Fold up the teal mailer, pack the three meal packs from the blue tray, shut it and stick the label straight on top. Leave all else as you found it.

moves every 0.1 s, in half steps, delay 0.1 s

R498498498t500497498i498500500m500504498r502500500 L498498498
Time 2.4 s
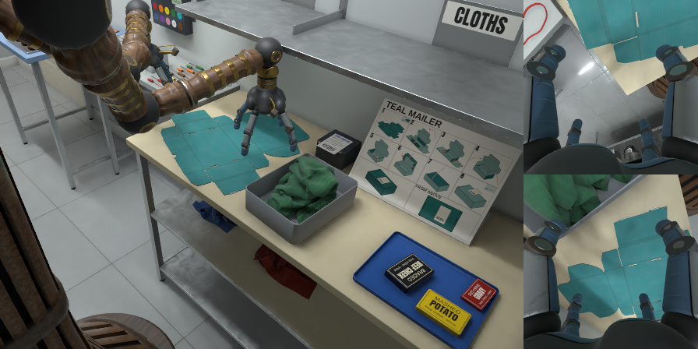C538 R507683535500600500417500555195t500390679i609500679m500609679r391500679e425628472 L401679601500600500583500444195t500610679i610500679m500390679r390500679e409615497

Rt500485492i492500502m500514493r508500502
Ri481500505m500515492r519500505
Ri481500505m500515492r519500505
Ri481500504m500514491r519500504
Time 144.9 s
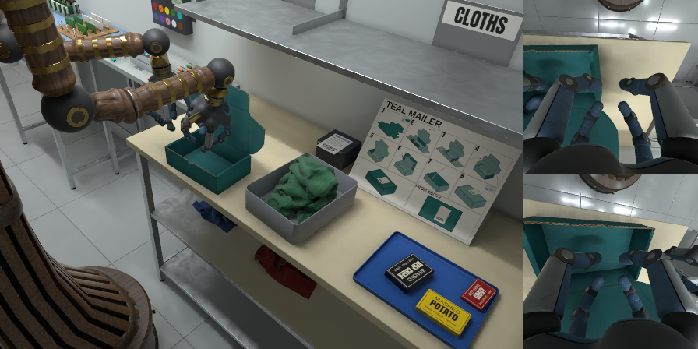C538 R453687537478595521479474594050t500464679i535500679m500534679r465500679e393615449 L423686563509599506401510494050t500535679i535500678m500465679r465500679e315615534

R406478533491466485500t500501500 L401490551503502494500
R406478533491466485500 L401490551503502494500
R409478531491466485500 L401488551504502496500
R409478531491468485500 L403488551504502496500
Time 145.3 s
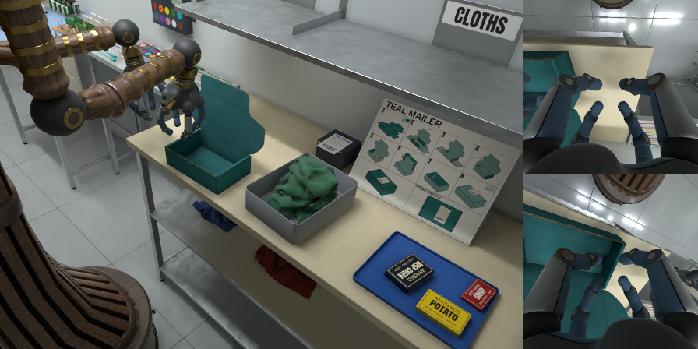C538 R433682544486599510454485587049t500465679i535500679m500534679r465500679e390616447 L402683574514599507401515496050t500535679i535500678m500465679r465500679e299615523

R409478531491468485500 L403488551503500494500
R411480529491468485500 L403488551503500494500
R417482528493470485500 L403488551505502494500
R438486522495478489500 L405488549505502494500
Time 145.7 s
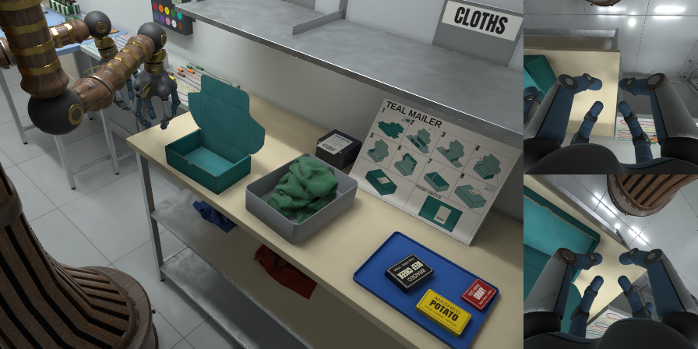C538 R414678550497600502433497574049t500465679i535500679m500534679r465500679e389615449 L381680586519598508402520497050t500535679i535500678m500465679r465500679e287614513

R458490514497486494500 L405486549503502494500e473492463
R480494504498492498500 L405486549503502494500
L405488549503502494500
L407488547503502494500
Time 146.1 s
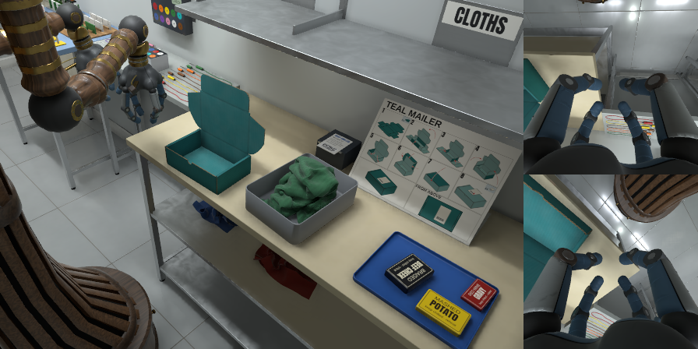C538 R409677552500600500428500569049t500465679i535500679m500534679r465500679e389616451 L360677597525596509403525500050t500535679i535500678m500465679r465500679e282612506

L407486547503500494500
L403486549503500494500
L403486549505502494500
L405486549505502494500
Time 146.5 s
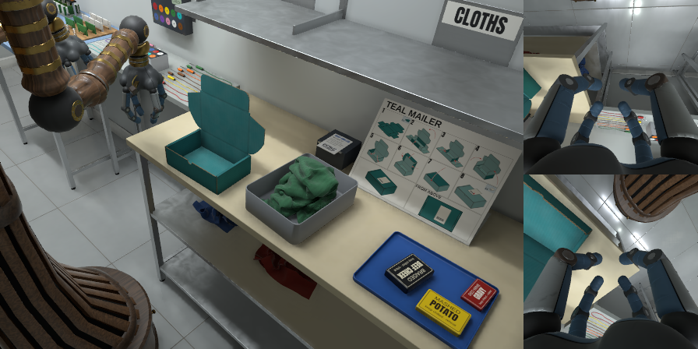C538 R409677552500600500428500569049t500465679i535500679m500534679r465500679e389616451 L337674610530595511405530502050t500535679i535500678m500465679r465500679e279611504

L407486547503502494500
L409488547503502494500
L415488544503500494500
L435490532502500496500
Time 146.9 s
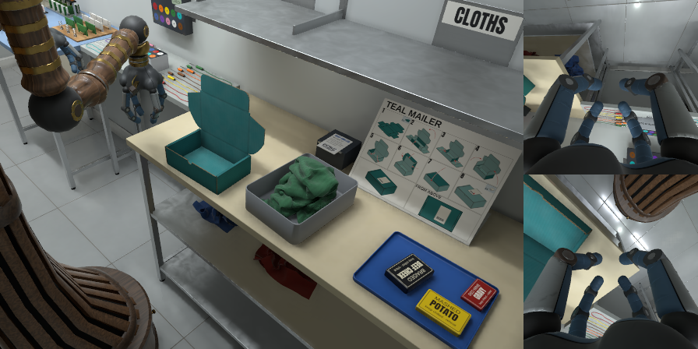C538 R409677552500600500428500569049t500465679i535500679m500534679r465500679e389616451 L320671619535593512406535503050t500535679i535500678m500465679r465500679e281612507

L456494520
L481496508
L496496500
L500498496
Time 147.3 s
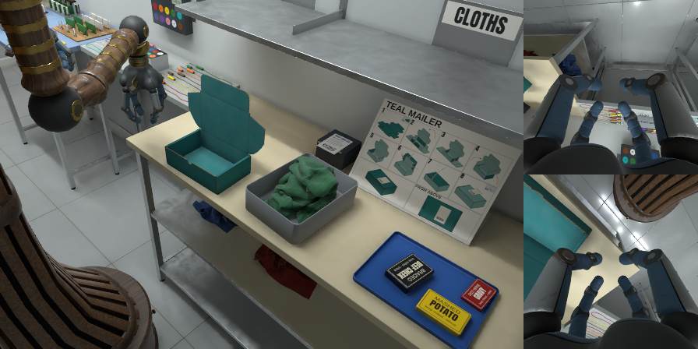C538 R409677552500600500428500569049t500465679i535500679m500534679r465500679e389616450 L314671622536593512407536504050t500535679i535500678m500465679r465500679e282613510

L500498496500500500500
hold
Rt500485500i492500501m500509500r505500500
Rt500482501i492500500m500511501
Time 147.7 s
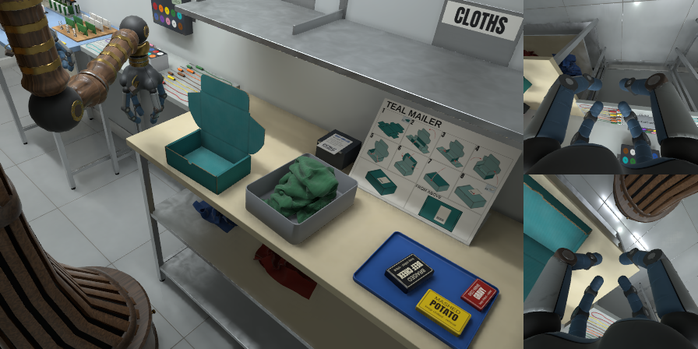C538 R409677552500600500428500569062t500457679i531500680m500538679r467500679e389616451 L314671622536593512407536504050t500535679i535500678m500465679r465500679e282613510

Rt500481501i484500493m500512501
Rt500479500i484500492m500513501
Rt500479499i484500492m500513501
Rt500484499i485500491m500513501
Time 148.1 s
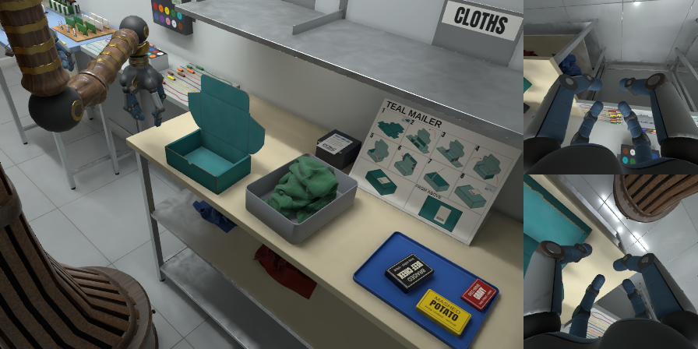C538 R409677552500600500428500569104t500430679i513500671m500554680r470500679e389616451 L314671622536593512407536504050t500535679i535500678m500465679r465500679e282613510

Ri485500490m500513500
Ri486500489m500512499
Ri487500489m500512499
Ri487500488m500511499
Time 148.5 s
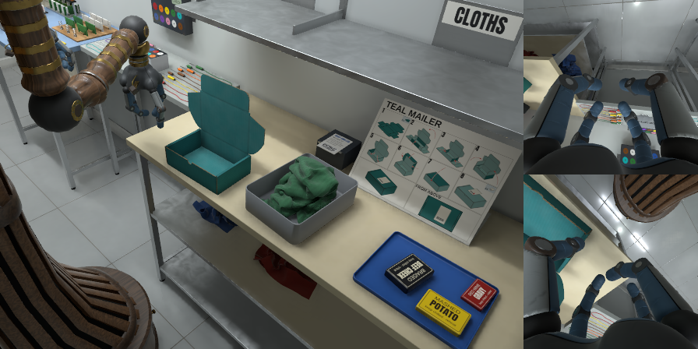C538 R409677552500600500428500569123t500426679i495500658m500569680r470500679e389616451 L314671622536593512407536504050t500535679i535500678m500465679r465500679e282613510

Ri488500488
Ri489500487
Ri490500487
Ri491500486
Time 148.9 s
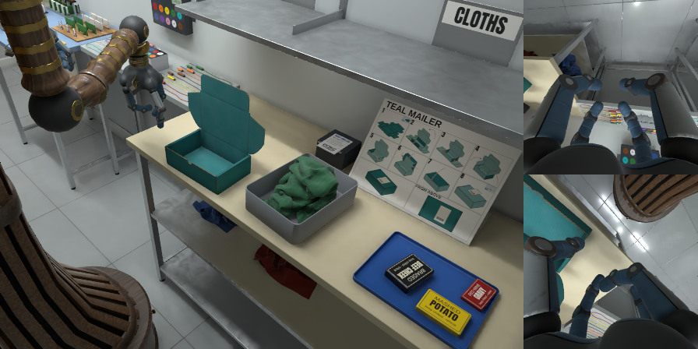C538 R409677552500600500428500569129t500426679i482500642m500574679r470500679e389616451 L314671622536593512407536504050t500535679i535500678m500465679r465500679e282613510

Ri491500486
Ri492500486
R500498496i495500488
Ri498500491
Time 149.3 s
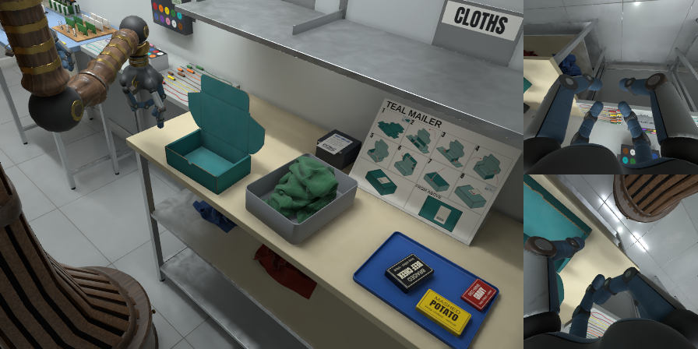C538 R409677552500600500428500569129t500426679i473500625m500574679r470500679e389616450 L314671622536593512407536504050t500535679i535500678m500465679r465500679e282613510

Ri500500493
Ri500500494
Ri500500494
Ri501500494 B500497500
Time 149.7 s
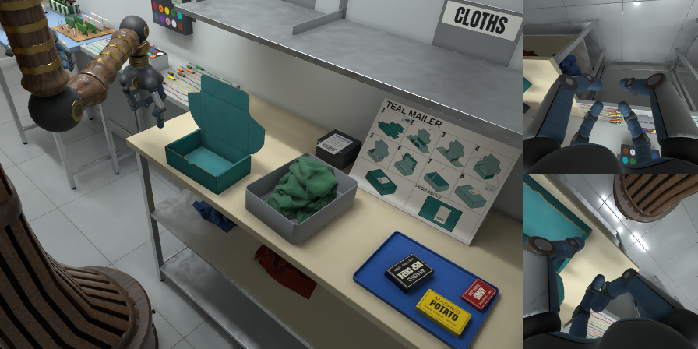C538 R409677552500600500428500569129t500426679i473500618m500574679r470500679e389616450 L314671622536593512407536504050t500535679i535500678m500465679r465500679e282613510

Ri501500495 B501492500
B502484501
B503475502
B504467503
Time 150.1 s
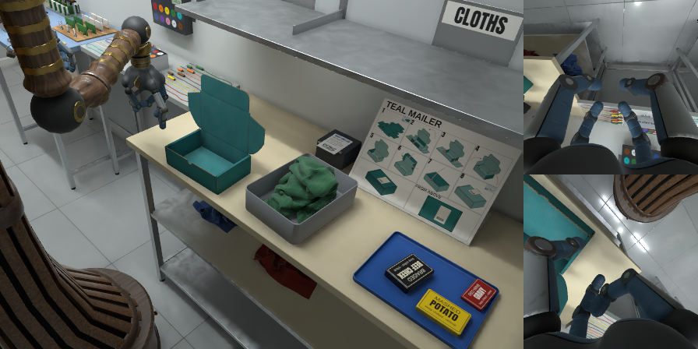C538 R415677548500600500428500569129t500426679i474500613m500574679r470500679e394616446 L320671617536593512407536503050t500535679i535500678m500465679r465500679e287613505

B505460503
B506453503
B506447503
B507442504
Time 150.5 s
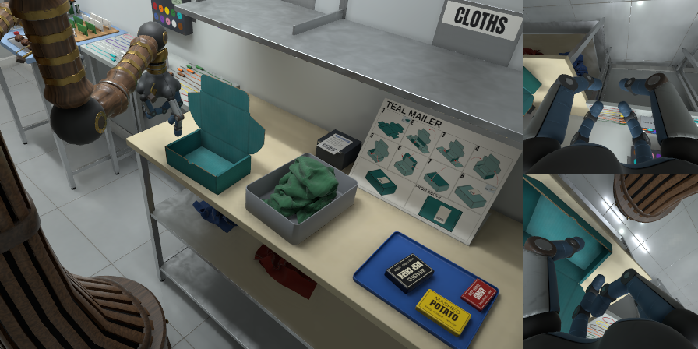C538 R429677537500600500427500568129t500426679i474500613m500574679r470500679e410616435 L334671606536593513407536503050t500535679i535500678m500465679r465500679e303613493

B508439504
B508436504
B508433504
B508432505
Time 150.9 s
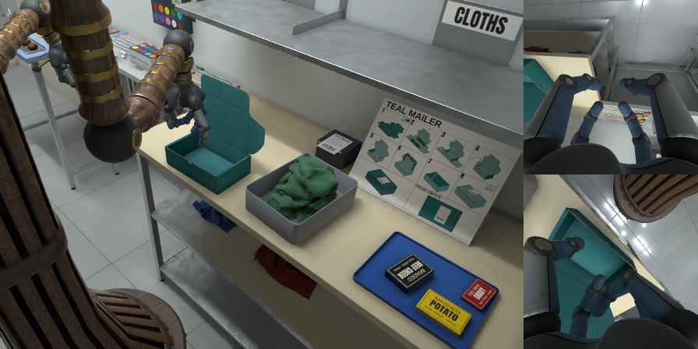C538 R451677521500600500426500568129t500426679i474500613m500574679r470500679e433616419 L355671589535593513407536501050t500535679i535500678m500465679r465500679e326613476

B509432505
B509433504
B508435504
B507439504
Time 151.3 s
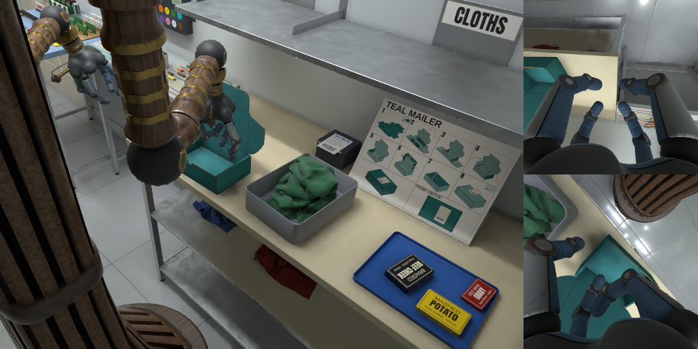C538 R474677505500600500425500566129t500426679i474500613m500574679r470500679e458616403 L377671571535593514406535500050t500535679i535500678m500465679r465500679e350613458

B507444504
B507449504
B506454503
B505461502
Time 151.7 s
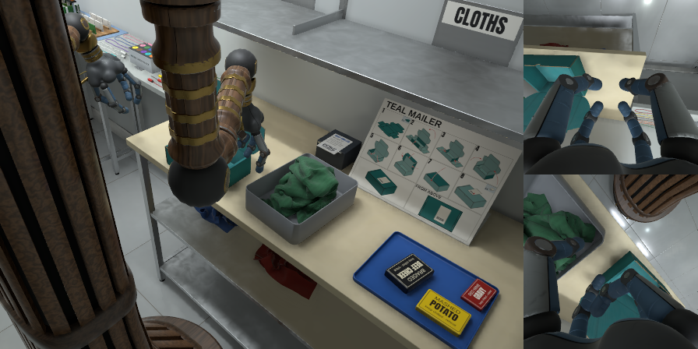C538 R494677491500600500425500566129t500426679i474500613m500574679r470500679e477616390 L396671557535593514406535499050t500535679i535500678m500465679r465500679e368613444

B504469502
B503477502
B501484501
hold
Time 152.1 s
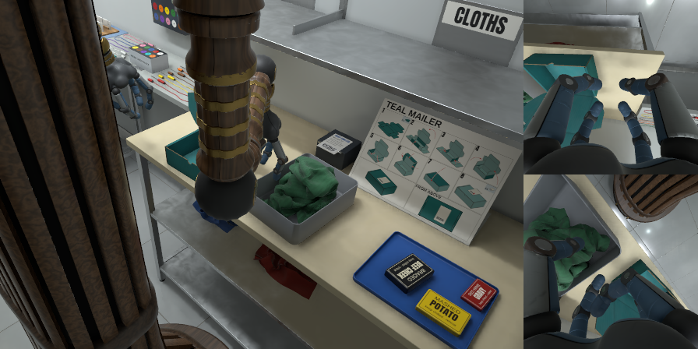C538 R502677486500600500424500565129t500426679i474500613m500574679r470500679e486616384 L404671551535593514406535499050t500535679i535500678m500465679r465500679e377613438

hold
hold
hold
hold
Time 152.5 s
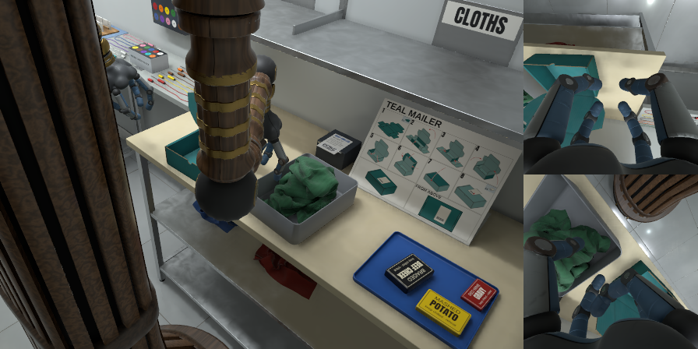C538 R500677487500600500424500565129t500426679i474500613m500574679r470500679e486616384 L402671552535593514407536498050t500535679i535500678m500465679r465500679e377613437

hold
hold
hold
hold
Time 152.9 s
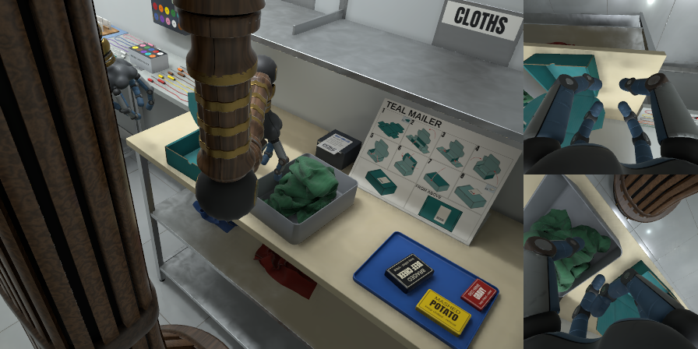C538 R501677487500600500424500565129t500426679i474500613m500574679r470500679e487616384 L403671551535593514407535499050t500535679i535500678m500465679r465500679e377613437

hold
R513500487
R533502473
R552504457
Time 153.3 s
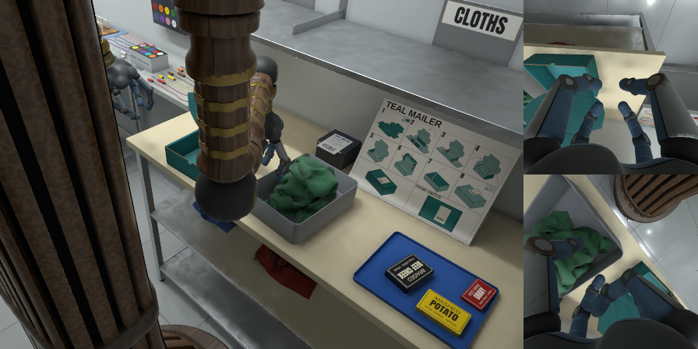C538 R504677484500600500424500565129t500426679i474500613m500574679r470500679e487616382 L403671552535593514407536498050t500535679i535500678m500465679r465500679e377613437

R570504447
R579504437
R581506436
R583506436
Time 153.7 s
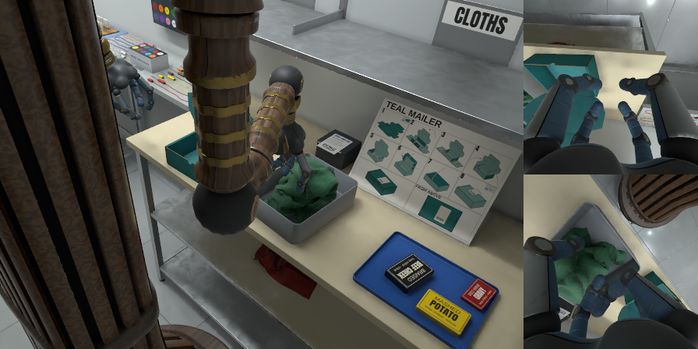C538 R521678472499600500424499565129t500426679i474500613m500574679r470500679e486616374 L403671551535593514407536499050t500535679i535500678m500465679r465500679e377613437

R583506436
R583502436
R583500436
R581500436
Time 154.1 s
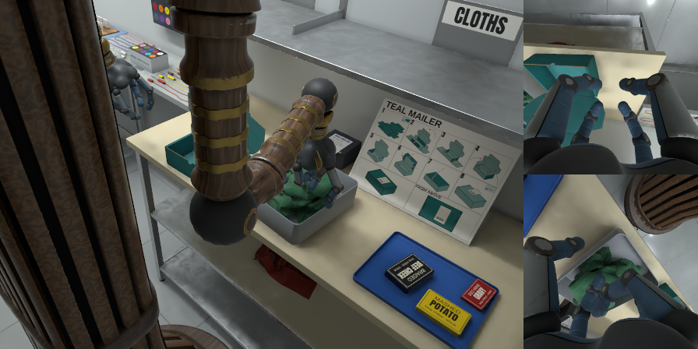C538 R539679458499600500424499565129t500426679i474500613m500574679r470500679e486615369 L403671552535593514407536498050t500535679i535500678m500465679r465500679e377613438

R581500436
R582504438
R582510438
R580512438
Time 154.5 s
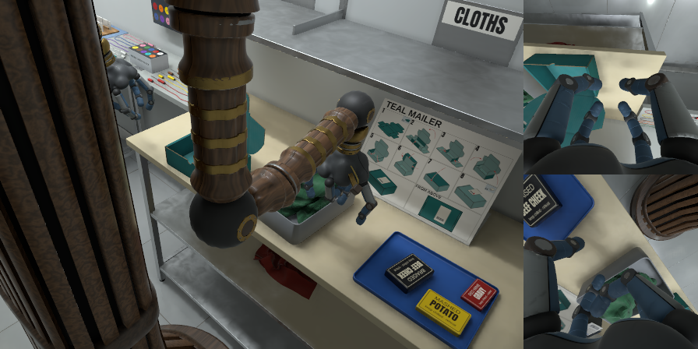C538 R559681443499600500424499565129t500426679i474500613m500574679r470500679e486615369 L403671551535593514407536499050t500535679i535500678m500465679r465500679e377613438

R580510438
R580508438
R580508438
R581510436
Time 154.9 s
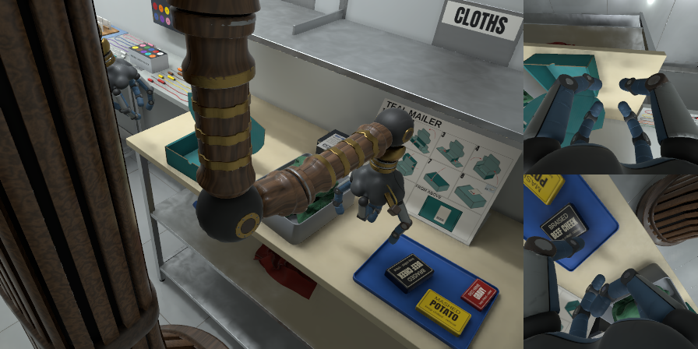C538 R577683430499600500424499565129t500426679i474500613m500574679r470500679e489616374 L403671551535593514407536499050t500535679i535500678m500465679r465500679e377613437

R580508438
R580508438
R580508438
R580508440
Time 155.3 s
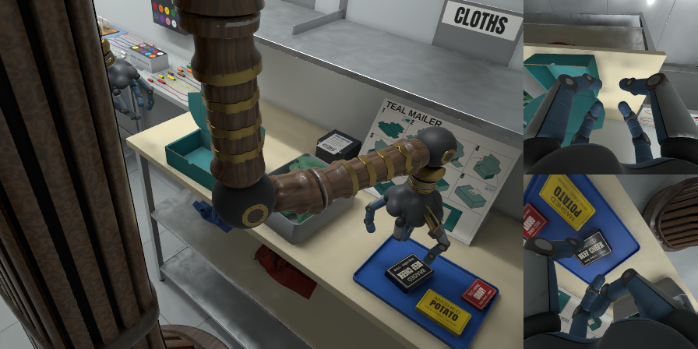C538 R595685416499600501424499565129t500426679i474500613m500574679r470500679e496615382 L403671551535593514407535499050t500535679i535500678m500465679r465500679e377613437

R580508440
R578508441
R572508445
R554504457e543486536
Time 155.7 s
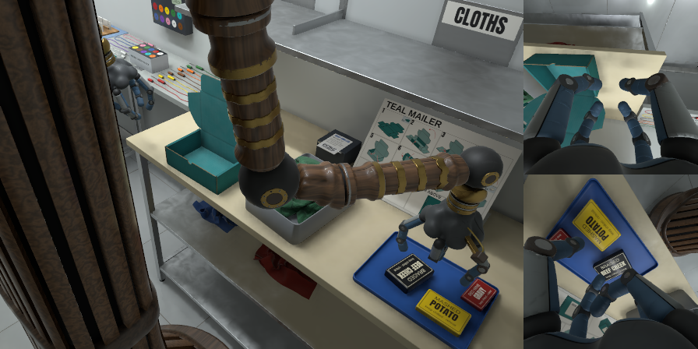C538 R612687404499600501424498565129t500426679i474500613m500574679r470500679e507613393 L403671551535593514407535499050t500535679i535500678m500465679r465500679e377613437

R535502473
R515498489
R502496496
hold
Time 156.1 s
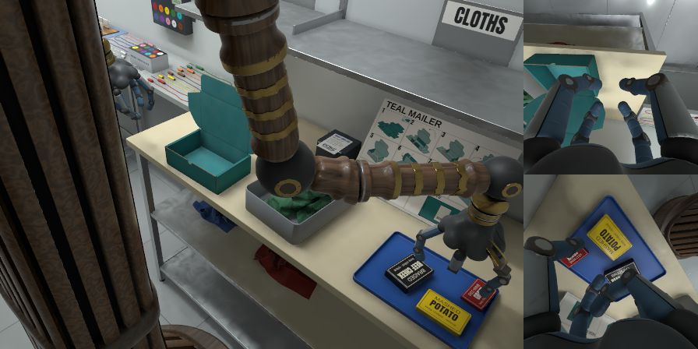C538 R615688401500600500424499565129t500426679i474500613m500574679r470500679e511611396 L403671551535593514406535499050t500535679i535500678m500465679r465500679e377613437

hold
hold
hold
R498500502
R498498504
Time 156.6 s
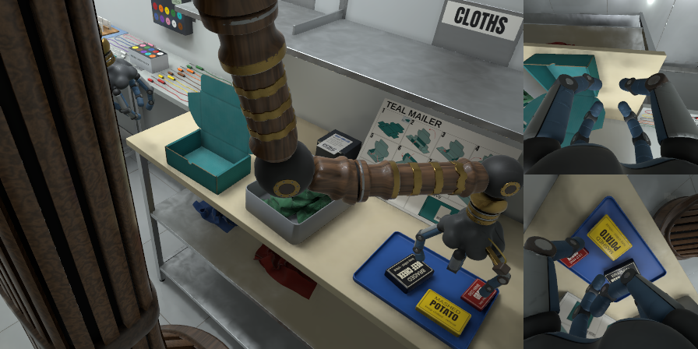C538 R615688402500600500424500565129t500426679i474500613m500574679r470500679e511611396 L403671551535593514406535499050t500535679i535500678m500465679r465500679e377613437

R498498502
hold
hold
Rr508500500
Rr516500492
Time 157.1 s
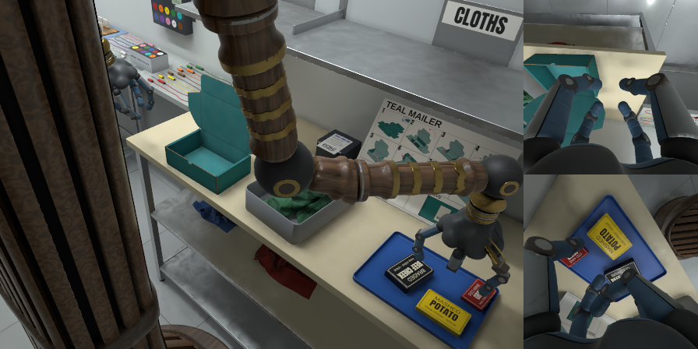C538 R615688402500600500424500565129t500426679i474500613m500574679r470500679e511611396 L403671551535593514407535499050t500535679i535500678m500465679r465500679e377613437

Rr516500492
Rr516500491
Rr515500490
Rr514500490
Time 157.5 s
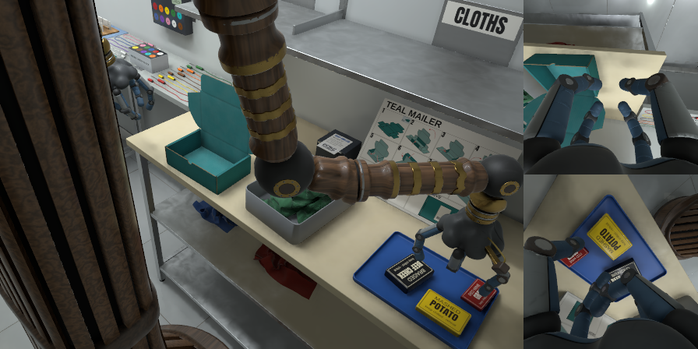C538 R615688402500600500424500565129t500426679i474500613m500574679r492500668e511611396 L403671551535593514407535499050t500535679i535500678m500465679r465500679e377613437

Rr514500489
Rr513500489
Rr512500488
Rr512500487
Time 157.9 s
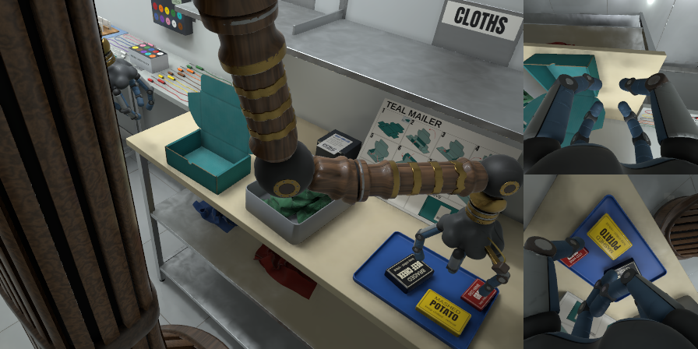C538 R615688402500600500424500565129t500426679i474500613m500574679r509500654e511611396 L403671551535593514407535499050t500535679i535500678m500465679r465500679e377613437

Rr511500487
Rr510500487
R496498502
R491502513500504500500
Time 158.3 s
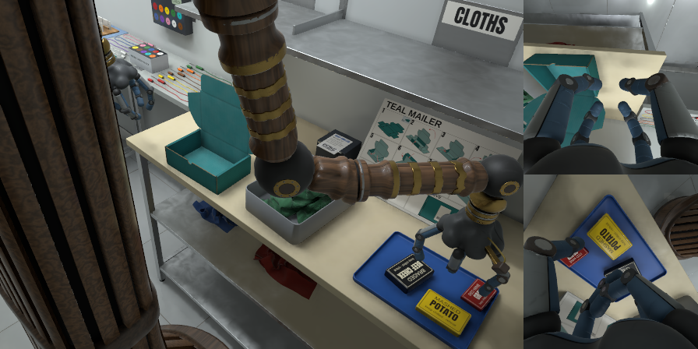C538 R615688402500600500424500565129t500426679i474500612m500574679r516500646e511611396 L403671551535593514407535499050t500535679i535500678m500465679r465500679e377613437

R481506528500510500500
R469512549500516500500
R460516564500520500500
R455516570500524500500
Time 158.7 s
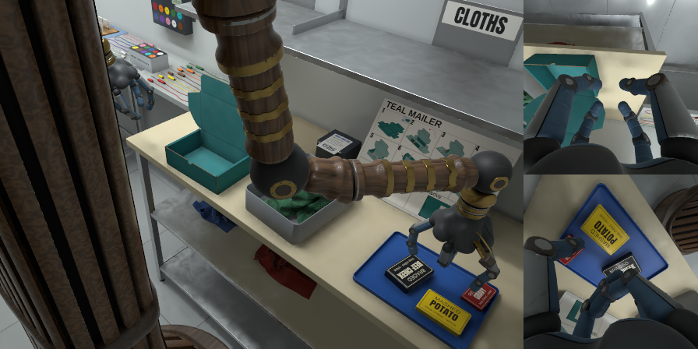C538 R610690410500600500431500572129t500426679i474500612m500574679r516500645e507612395 L403671551535593514406535499050t500535679i535500678m500465679r465500679e377613437

R457514568502524500500
R467512553502518500500
R479508534502510500500
R488504515502504500500
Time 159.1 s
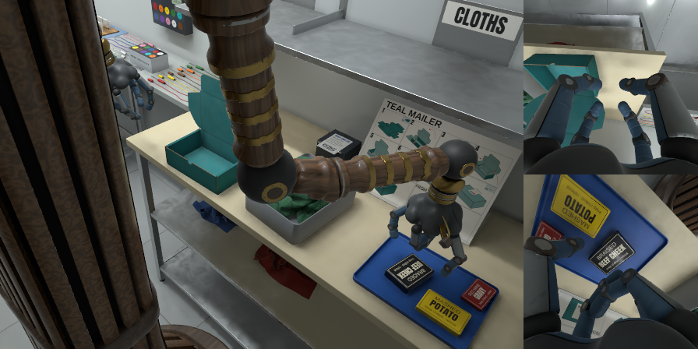C538 R602693424500600500442500582129t500426679i474500612m500574679r516500645e503613393 L403671551535593514407535499050t500535679i535500678m500465679r465500679e377613437

hold
hold
hold
hold
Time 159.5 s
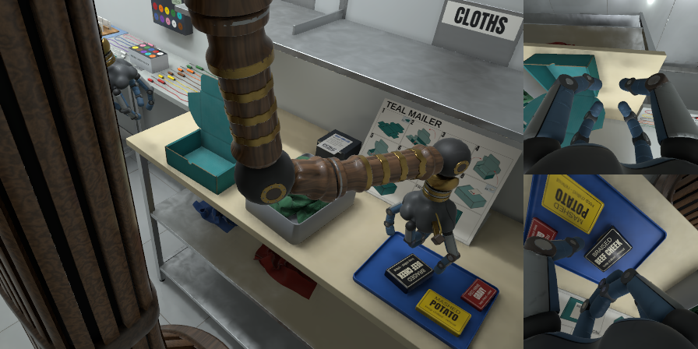C538 R601693425500600500443500582129t500426679i474500612m500574679r516500645e502613393 L403671551535593514407535499050t500535679i535500678m500465679r465500679e377613437

hold
R498498498
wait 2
Rt500512500m500486500
Rt500519500m500485500
Rm500485500
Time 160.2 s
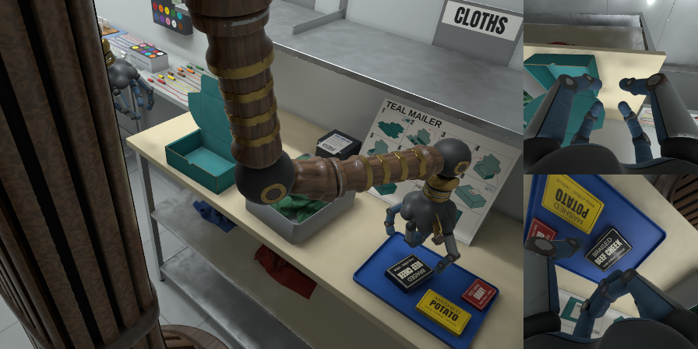C538 R601693425500600500443500582115t500432679i474500612m500568679r516500645e502613393 L403671551535593514407535499050t500535679i535500678m500465679r465500679e377613437

Rm500490499
hold
Rm500497500
hold
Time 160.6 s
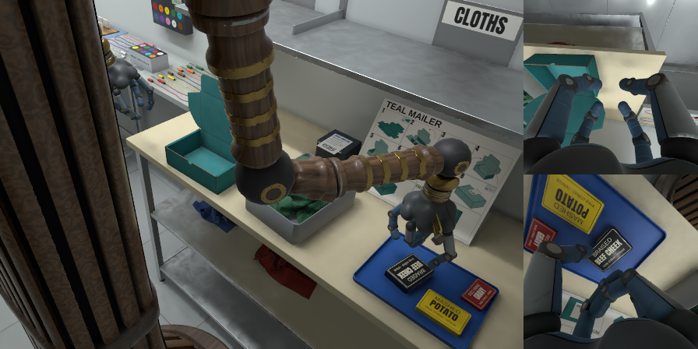C538 R601693425500600500443500582091t500445679i474500612m500555679r516500645e502613393 L403671551535593514407535499050t500535679i535500678m500465679r465500679e377613437

hold
Rt500501500
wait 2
R500516496r504500494
R503534492
R505548490
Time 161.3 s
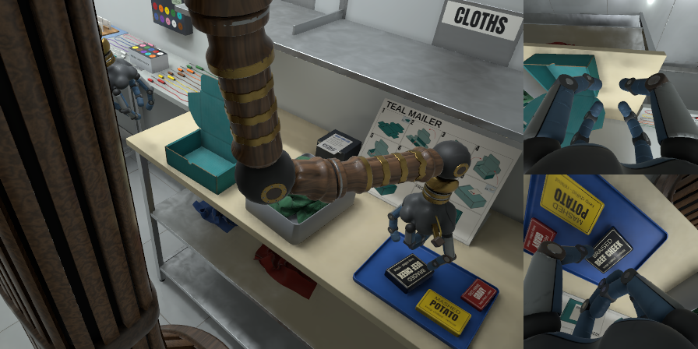C538 R602697424500600500443500582090t500445679i474500612m500555679r516500645e503613394 L403671551535593514407535499050t500535679i535500678m500465679r465500679e377613437

R505556490500502500500
R503548494r504500495
R500534498
R498526498
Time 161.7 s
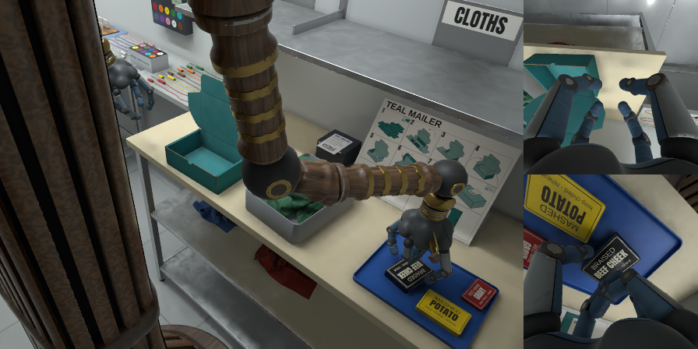C538 R603709423499600500444499583090t500445679i474500612m500555679r516500645e506612396 L403671551535593514407535499050t500535679i535500678m500465679r465500679e377613437

R498522498
R498512498
hold
hold
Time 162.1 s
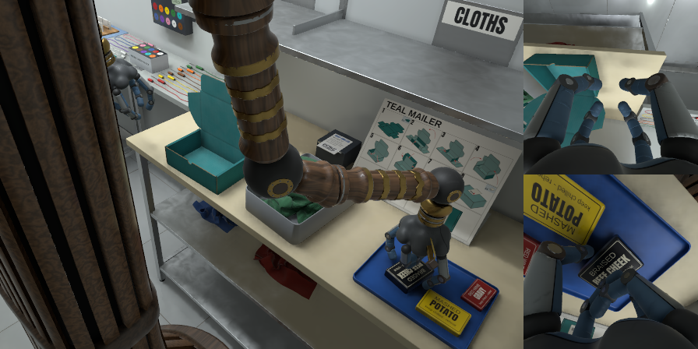C538 R603711423500600500444500583090t500445679i474500612m500555679r516500645e506612396 L403671551535593514407535499050t500535679i535500678m500465679r465500679e377613437

Rt500506501m500496501
Rt500503502m500497501
Rt500504502m500497501
Rt500506501m500497501
Rt500508500m500497501
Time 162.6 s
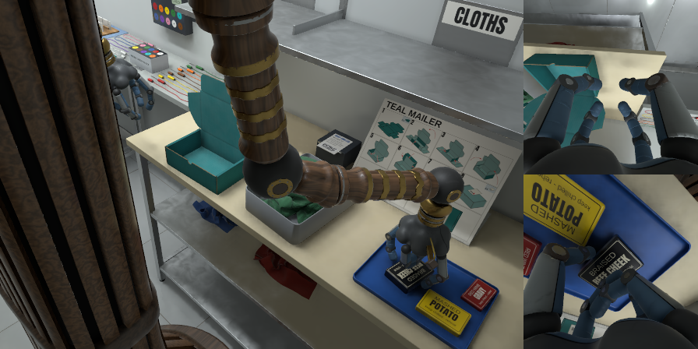C538 R603711423500600500444500583082t500450681i474500612m500552680r516500645e506612396 L403671551535593514407535499050t500535679i535500678m500465679r465500679e377613437

Rt500509499m500497501
Rt500511498m500496501
Rt500512496m500495500
Rt500512496
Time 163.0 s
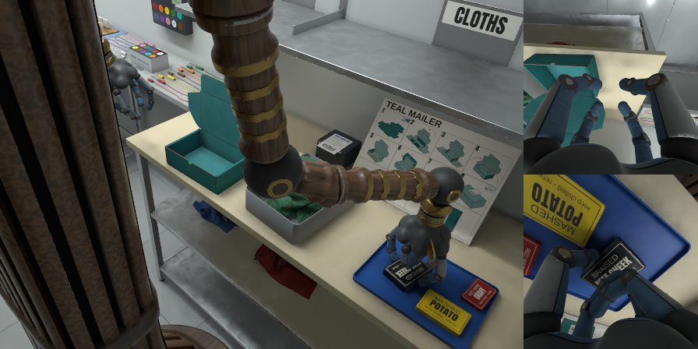C538 R603711423500600500444500583071t500459681i474500612m500550682r516500645e506612396 L403671551535593514407535499050t500535679i535500678m500465679r465500679e377613437

Rt500512496m500493499
hold
Rt500512496
R500498500
